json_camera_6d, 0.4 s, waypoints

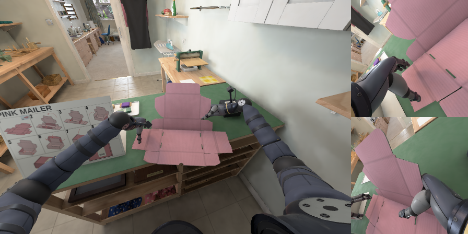R 154 -12 697, -87 48 7, -9 -31 95, 86, tips 14 -4 124, 21 97 125, 4 97 125, -13 98 122, -28 97 106. L -178 90 645, 0 74 67, -15 66 -73, 92, tips 15 7 124, 21 -100 125, 4 -100 125, -13 -100 122, -27 -99 105. Base. Head -14 42. Camera 547, 0 -74 -67
{"right": {"position": [0.154, -0.012, 0.697], "rotation": [-0.475, -0.820, -0.318, -0.094, -0.312, 0.945], "gripper": 0.086, "thumb": [0.014, -0.004, 0.124], "index": [0.021, 0.097, 0.125], "middle": [0.004, 0.097, 0.125], "ring": [-0.013, 0.098, 0.122], "little": [-0.028, 0.097, 0.106]}, "left": {"position": [-0.178, 0.090, 0.645], "rotation": [0.989, 0.098, -0.114, -0.150, 0.662, -0.734], "gripper": 0.092, "thumb": [0.015, 0.007, 0.124], "index": [0.021, -0.100, 0.125], "middle": [0.004, -0.100, 0.125], "ring": [-0.013, -0.100, 0.122], "little": [-0.027, -0.099, 0.105]}, "base": [0.000, 0.000, 0.000], "head": [-0.243, 0.733]}

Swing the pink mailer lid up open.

{"right": {"position": [0.155, -0.012, 0.697], "rotation": [-0.476, -0.820, -0.318, -0.094, -0.312, 0.945], "gripper": 0.086, "thumb": [0.015, -0.004, 0.124], "index": [0.021, 0.097, 0.125], "middle": [0.004, 0.097, 0.125], "ring": [-0.013, 0.098, 0.122], "little": [-0.028, 0.098, 0.106]}, "left": {"position": [-0.179, 0.129, 0.679], "rotation": [0.988, 0.098, -0.115, -0.151, 0.663, -0.733], "gripper": 0.092, "thumb": [0.015, 0.007, 0.124], "index": [0.021, -0.101, 0.125], "middle": [0.004, -0.101, 0.125], "ring": [-0.013, -0.101, 0.122], "little": [-0.027, -0.100, 0.105]}, "base": [0.000, 0.000, 0.000], "head": [-0.245, 0.732]}
